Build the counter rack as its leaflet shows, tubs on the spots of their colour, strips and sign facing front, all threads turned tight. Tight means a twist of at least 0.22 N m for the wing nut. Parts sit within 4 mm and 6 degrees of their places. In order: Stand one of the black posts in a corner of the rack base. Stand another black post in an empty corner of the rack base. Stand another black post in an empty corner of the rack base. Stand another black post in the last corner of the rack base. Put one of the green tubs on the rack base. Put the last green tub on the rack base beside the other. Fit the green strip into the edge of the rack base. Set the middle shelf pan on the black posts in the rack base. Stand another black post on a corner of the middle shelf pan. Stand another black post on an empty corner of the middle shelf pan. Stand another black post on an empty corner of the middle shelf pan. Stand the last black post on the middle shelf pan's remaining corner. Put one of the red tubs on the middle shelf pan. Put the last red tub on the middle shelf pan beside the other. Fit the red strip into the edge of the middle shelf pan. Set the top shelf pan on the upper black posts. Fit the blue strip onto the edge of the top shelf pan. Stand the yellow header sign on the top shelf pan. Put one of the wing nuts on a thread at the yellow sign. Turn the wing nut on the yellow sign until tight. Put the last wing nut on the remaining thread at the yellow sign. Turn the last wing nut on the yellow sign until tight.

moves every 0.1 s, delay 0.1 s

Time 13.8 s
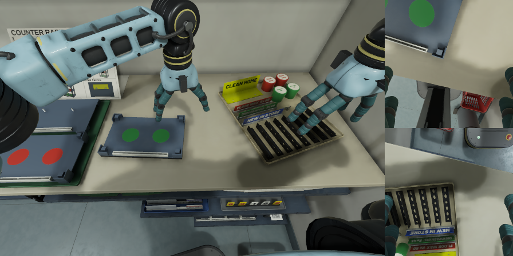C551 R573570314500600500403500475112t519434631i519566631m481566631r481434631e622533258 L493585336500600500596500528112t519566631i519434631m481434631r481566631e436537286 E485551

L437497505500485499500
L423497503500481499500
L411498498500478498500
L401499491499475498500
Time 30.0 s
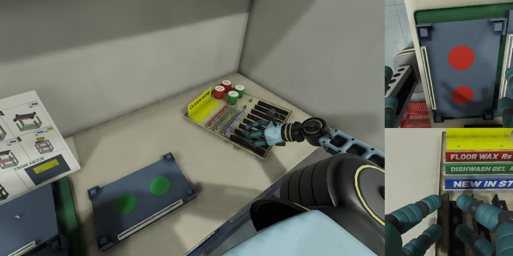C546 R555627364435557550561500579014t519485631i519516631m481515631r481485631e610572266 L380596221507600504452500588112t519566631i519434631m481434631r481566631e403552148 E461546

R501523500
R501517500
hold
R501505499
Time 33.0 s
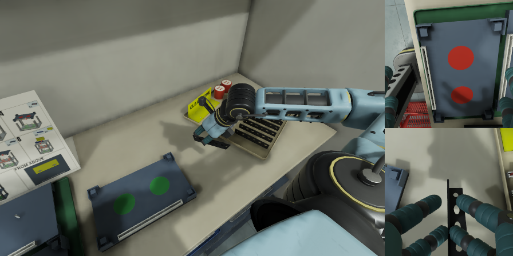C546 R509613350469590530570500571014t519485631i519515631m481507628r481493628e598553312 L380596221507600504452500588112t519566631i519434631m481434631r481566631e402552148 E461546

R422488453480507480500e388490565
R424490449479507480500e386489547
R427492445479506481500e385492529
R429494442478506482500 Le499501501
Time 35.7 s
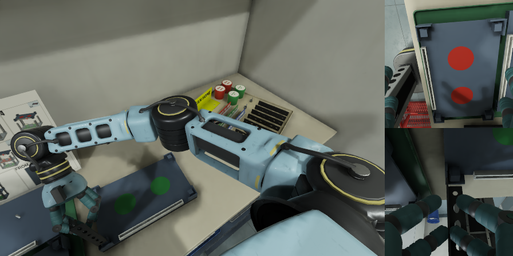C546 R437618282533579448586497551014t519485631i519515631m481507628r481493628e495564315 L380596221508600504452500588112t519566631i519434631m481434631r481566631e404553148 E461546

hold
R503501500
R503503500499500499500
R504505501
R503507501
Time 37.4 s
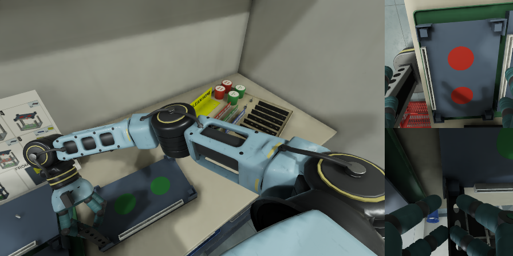C546 R438625282534578447586497551014t519485631i519515631m481507628r481493628e495568314 L380596221508600504452500588112t519566631i519434631m481434631r481566631e404553148 E461546

hold
R502501500m500491496r500509496
Rm500496498r500504498
Rt500499500i500501500m500501500r500499500
Rt500497500i500503500m500503500r500497500
Rt500495500i500505500m500505500r500496500
Ri500503500
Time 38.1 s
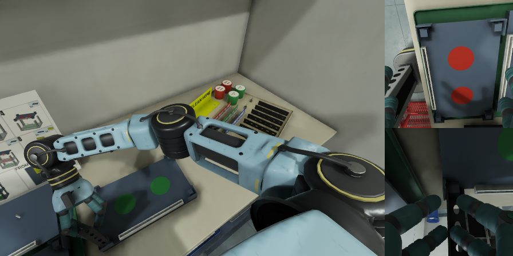C546 R438626282534578447586497551016t519484631i519516631m481508628r481491629e494568314 L380596221508600504452500588112t519566631i519434631m481434631r481566631e404553148 E461546

Ri500502500
Rm500504501r500495501
Rm500505502r500494502
Rm500506502r500494502
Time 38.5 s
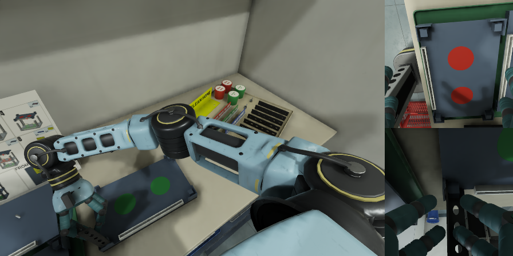C546 R438626282534578447586497551023t519480631i519520631m481513629r481487629e494568314 L380596221508600504452500588112t519566631i519434631m481434631r481566631e404553148 E461546

R501499500r500495502
R499493503m500503501
R497486508m500502501
R493471514
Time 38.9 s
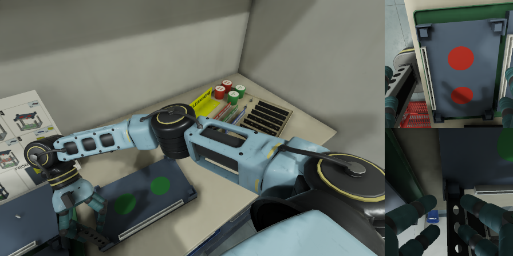C546 R438626282534578447586497551024t519480631i519520631m481518630r481482631e494568313 L380596221508600504452500588112t519566631i519434631m481434631r481566631e404553148 E461546

R492458520
R500452531503498502500
R513454542506497504500
R529467555510496506500t500501500
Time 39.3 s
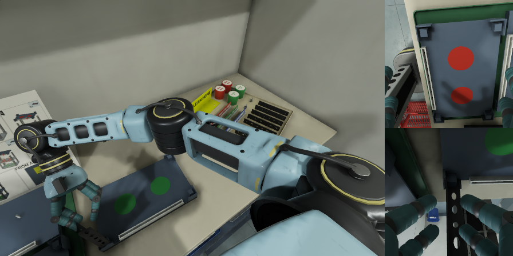C546 R435616288534578448586497551024t519480631i519520631m481519631r481481631e493563313 L380596221508600504452500588112t519566631i519434631m481434631r481566631e404553148 E461546

R542483564512496508500
R552495569514495509500
R557502570515494510500
R561505568515494511500
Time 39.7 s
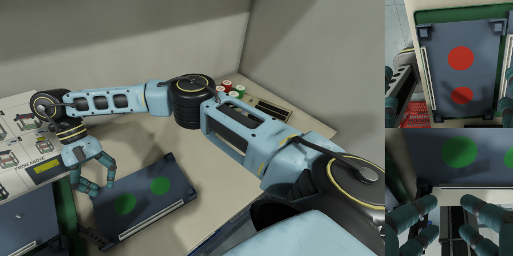C546 R447608309528587460584498555023t519481631i519520631m481519631r481481631e511555329 L380596221508600504452500588112t519566631i519434631m481434631r481566631e404553148 E461546

R563505566515494511500
R566506564515494511500
R568506563515494511500
R570507561516494512500
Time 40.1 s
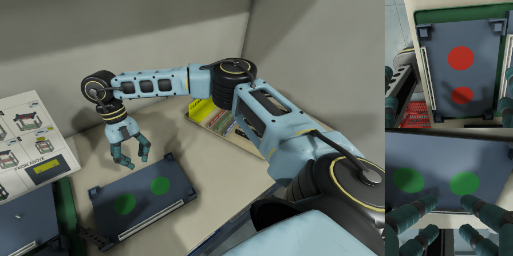C546 R462610327520594474581499559023t519481631i519520631m481519631r481481631e528553336 L380596221508600504452500588112t519566631i519434631m481434631r481566631e404553148 E461546

R572507559516494512500e585496501
R574507556515494512500e586496491
R575506554515494512500
R577506551515494512500
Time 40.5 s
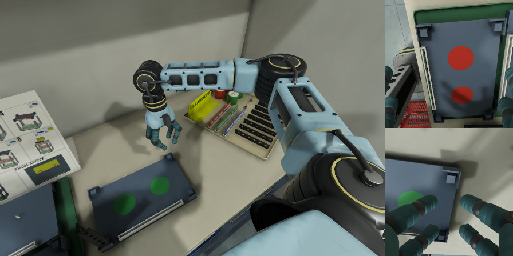C546 R483612346508599491577499564023t519481631i519520631m481519631r481481631e554552338 L380596221508600504452500588112t519566631i519434631m481434631r481566631e403553148 E461546

R578506549515494513500
R580507546514494513500
R582507544514494513500
R583506542514494513500
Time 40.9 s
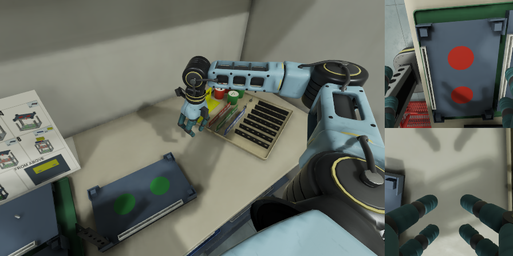C546 R506614361494600506573500568023t519481631i519520631m481519631r481481631e579553329 L380596221508600504452500588112t519566631i519434631m481434631r481566631e403553148 E461546

R584506540515494513500
R585506537514494514500
R586506535514495514500e539501448 Le499499501
R588506532514495514500e531503451
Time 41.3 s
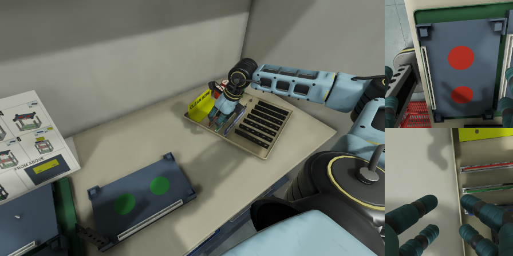C546 R533616376477595520568501574023t519481631i519520631m481519631r481481631e601552309 L380596221508600504452500588112t519566631i519434631m481434631r481566631e403553148 E461546

R588506529514495514500e524506458
R584506525513495513500e517508467
R577506521511495512500e511511475
R562504516509496509500e506510486
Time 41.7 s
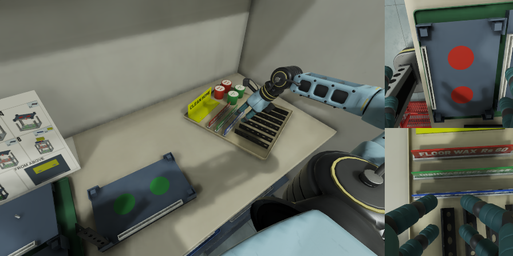C546 R555618384464588529564501577023t519481631i519520631m481519631r481481631e606554300 L380596221508600504452500588112t519566631i519434631m481434631r481566631e403552148 E461546

R546503511507497507500
R527502507
R514501503
hold
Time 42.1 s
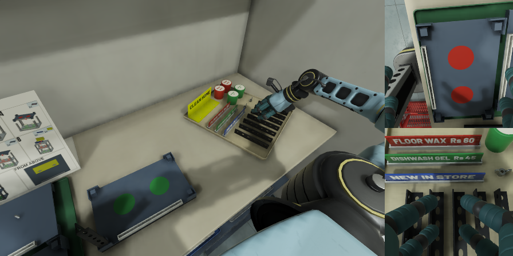C546 R572619389455582534561500579023t519481631i519520631m481519631r481481631e607557296 L380596221507600504452500588112t519566631i519434631m481434631r481566631e402552148 E461546

hold
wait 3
R500499499
R499499498
hold
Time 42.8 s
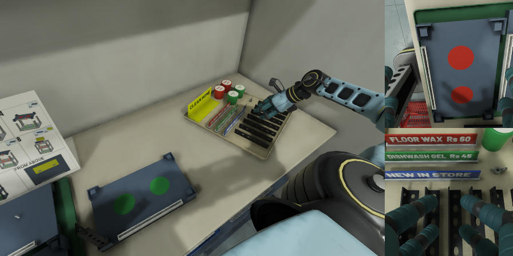C546 R573620389454582535561500579023t519481631i519520631m481519631r481481631e607557296 L380596221507600504452500588112t519566631i519434631m481434631r481566631e402552148 E461546

hold
hold
hold
R500502499t500502499i500497499m500497499r500503499
R500506499t500508497i500487496m500488496r500512496
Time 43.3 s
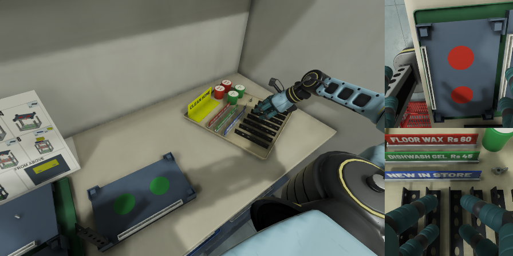C546 R573619389454582535561500579023t519481631i519520631m481519631r481481631e608557296 L380596221507600504452500588112t519566631i519434631m481434631r481566631e402552148 E461546

R500512499t500503499i500495499m500496499r500504499
R500519499500501500500t500509497i500487495m500487495r500513495
R501527499t500500501i500499500m500499500r500501500
R501532499t500505499i500491497m500491497r500509497
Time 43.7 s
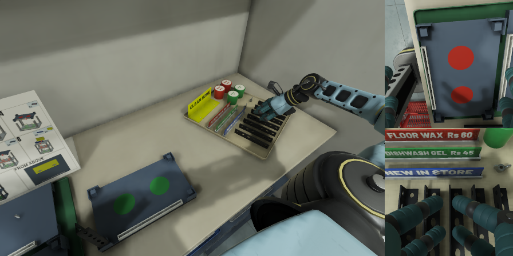C546 R573623389454582535561500579005t519489629i519509628m481509628r481491628e607557296 L380596221507600504452500588112t519566631i519434631m481434631r481566631e402552148 E461546

R501532499t500496502i500507503m500507503r500493503
R501529499i500507503
R500523498t500496502
R501516498
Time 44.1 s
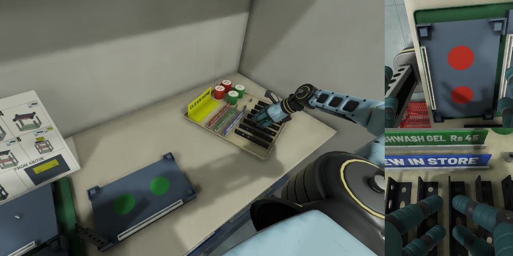C546 R573633389454582535561500579011t519486630i519513630m481513630r481487630e606558299 L380596221507600504452500588112t519566631i519434631m481434631r481566631e402552148 E461546

R500509498
Rr500499501
hold
hold
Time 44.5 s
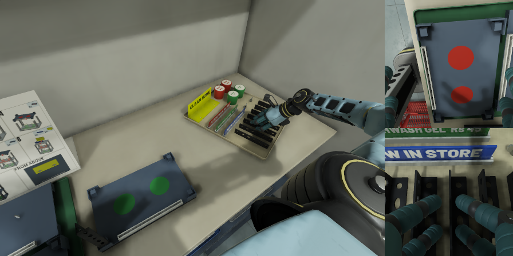C546 R573636389455582535561500579014t519485631i519515631m481515631r481485631e605558300 L380596221507600504452500587112t519566631i519434631m481434631r481566631e403552148 E461546

Rm500493500r500508499
Rm500487495r500513495
Rm500487495r500513495
Rm500487494r500513494
Rm500488494r500512494
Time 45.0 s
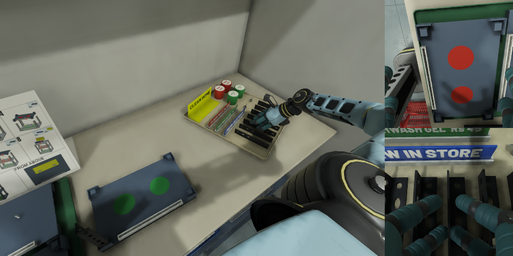C546 R573636389455582535561500579014t519485631i519515631m481507629r481493629e605558300 L380596221507600504452500588112t519566631i519434631m481434631r481566631e402552148 E461546

Rr500512494
Rm500488494
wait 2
R500492499
R498483498499501499500
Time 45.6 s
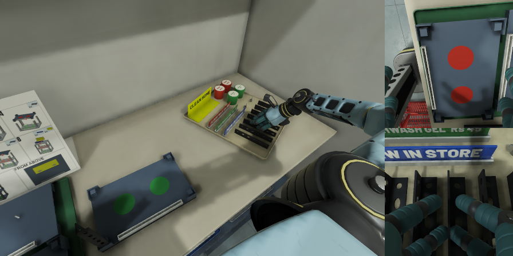C546 R573636389455582535561500579014t519485631i519515631m481507628r481493629e605558300 L380596221507600504452500588112t519566631i519434631m481434631r481566631e402552148 E461546

R490469494498504498500e506495489
R479459488496508495500e508488486
R460458479492515491500e506484490
R442463471487521487500e501483501
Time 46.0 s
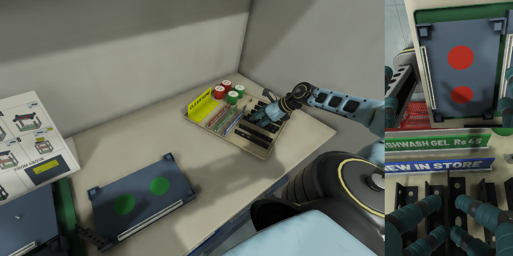C546 R569628387458584535565501576014t519485631i519515631m481507628r481493629e606557297 L380596221507600504452500588112t519566631i519434631m481434631r481566631e402552148 E461546

R428470465483526485500
R421475463482529485500
R419479462480530486500
R419482462479531487500
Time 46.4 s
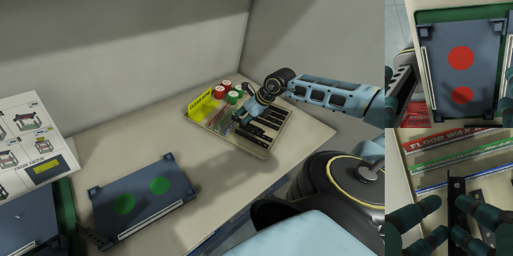C546 R549619377480594528582501557014t519485631i519515631m481507628r481493629e606552300 L380596221507600504452500588112t519566631i519434631m481434631r481566631e403552148 E461546

R419484461477531488500
R419485460476531490500
R418486460475531492500
R418488459475531494500e433503551
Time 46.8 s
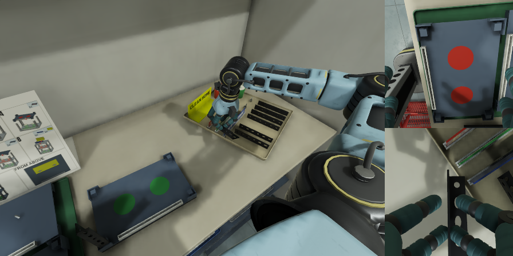C546 R525615365497600509596501527014t519485631i519515631m481507628r481493629e593553318 L380596221507600504452500588112t519566631i519434631m481434631r481566631e403552148 E461546

R418490459474530496500
R419491460474530498500
R420493460474530501500
R420495460474531503500
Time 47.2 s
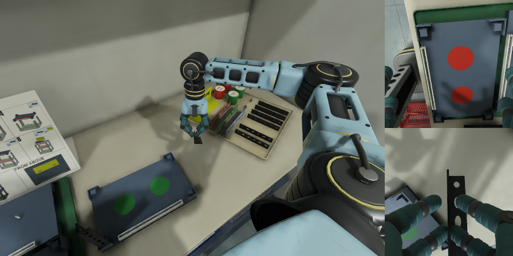C546 R501612353500598482600499495014t519485631i519515631m481507628r481493629e574554332 L380596221507600504452500587112t519566631i519434631m481434631r481566631e403552148 E461546

R421497459474531505500
R421498459474531507500
R421500459475531510500e463515505
R422502460476531512500e467516503
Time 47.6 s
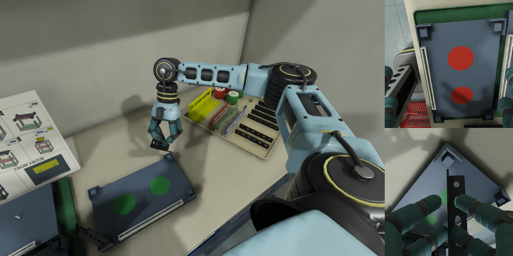C546 R476611341486590459593498464014t519485631i519515631m481507628r481493629e557557337 L380596221507600504452500588112t519566631i519434631m481434631r481566631e403552148 E461546

R422503460477531514500
R423505460478532516500
R423507460479532518500
R424509460481531519500
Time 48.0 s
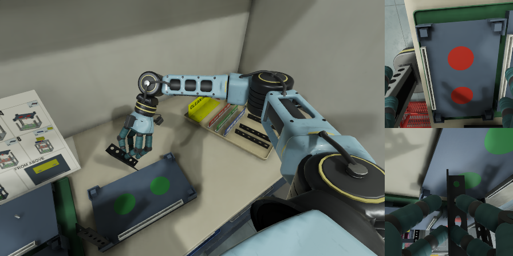C546 R451612328460576448577497437014t519485631i519515631m481507628r481493629e548562337 L380596221507600504452500587112t519566631i519434631m481434631r481566631e403552148 E461546

R431513464484529518500
R441516468487525517500
R459520478491518513500
R477521487
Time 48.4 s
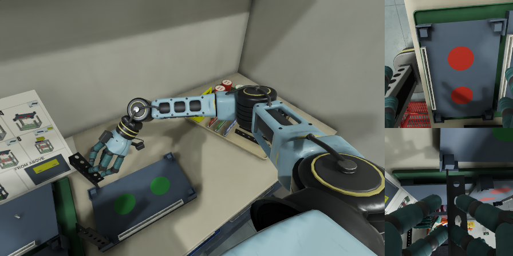C546 R428616317433557453555496417014t519485631i519515631m481507628r481493629e541572335 L380596221508600504452500588112t519566631i519434631m481434631r481566631e404552148 E461546

R490517494498506505500
hold
hold
hold
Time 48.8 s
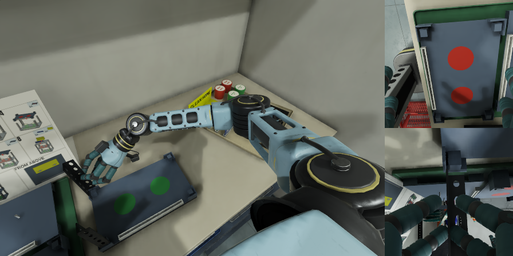C546 R425620315428553455551497414014t519485631i519515631m481507628r481493629e540576334 L380596221508600504452500588112t519566631i519434631m481434631r481566631e403552148 E461546

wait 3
R502499500
R503499501
hold
hold
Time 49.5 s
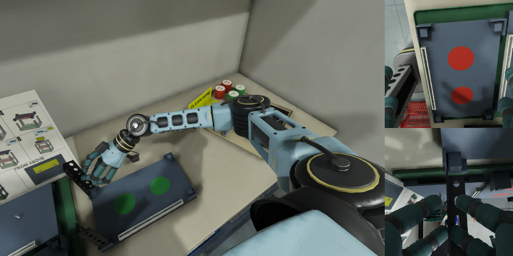C546 R425621316428553455551497414014t519485631i519515631m481507628r481493629e540576334 L380596221508600504452500588112t519566631i519434631m481434631r481566631e403552148 E461546

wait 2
R502500500
R503502500499501501500
R503504500
R503506500
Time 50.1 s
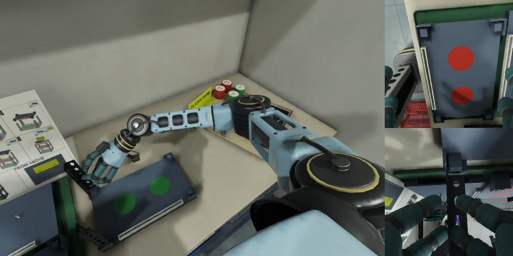C546 R426621316428553456551497414014t519485631i519515631m481507628r481493629e540576334 L380596221508600504452500588112t519566631i519434631m481434631r481566631e403552148 E461546

R502507500
R502507500
R502507500
R502507500
